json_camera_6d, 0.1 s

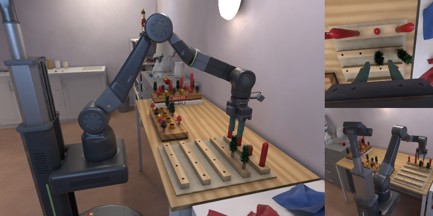R 308 98 843, 1 94 35, 23 34 -91, 46. Base. Camera 550, -1 -94 -35
{"arm": {"position": [0.308, 0.098, 0.843], "rotation": [0.974, -0.091, 0.209, 0.228, 0.338, -0.913], "gripper": 0.046}, "base": [0.000, 0.000, 0.000]}

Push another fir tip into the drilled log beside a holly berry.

{"arm": {"position": [0.308, 0.121, 0.852], "rotation": [0.974, -0.091, 0.209, 0.228, 0.336, -0.914], "gripper": 0.043}, "base": [0.000, 0.000, 0.000]}
